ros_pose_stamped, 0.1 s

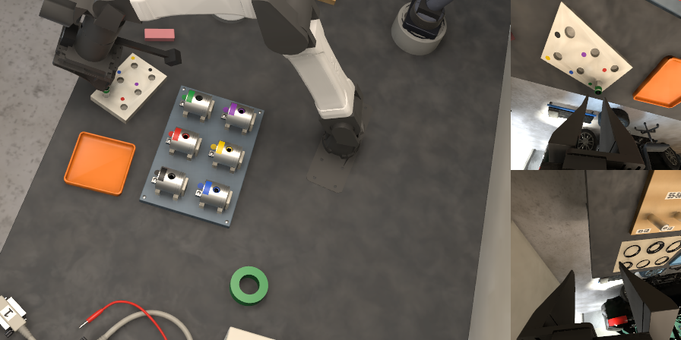R 352 -325 127, 37 19 -91, -30 95 8, 75. L 485 404 56, 28 8 -96, -25 97 0, 25. Camera 128 1020 1205, 4 -44 -89, -92 -37 14
right_pose: {position: {x: 0.3521, y: -0.3250, z: 0.1268}, orientation: {x: -0.143, y: 0.966, z: 0.070, w: 0.203}}
right_gripper: {position: 0.0750}
left_pose: {position: {x: 0.4849, y: 0.4040, z: 0.0564}, orientation: {x: -0.124, y: 0.981, z: 0.020, w: 0.146}}
left_gripper: {position: 0.0247}

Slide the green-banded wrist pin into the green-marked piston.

right_pose: {position: {x: 0.3521, y: -0.3249, z: 0.1269}, orientation: {x: -0.143, y: 0.966, z: 0.070, w: 0.203}}
left_pose: {position: {x: 0.4795, y: 0.4029, z: 0.0372}, orientation: {x: -0.123, y: 0.983, z: 0.019, w: 0.134}}
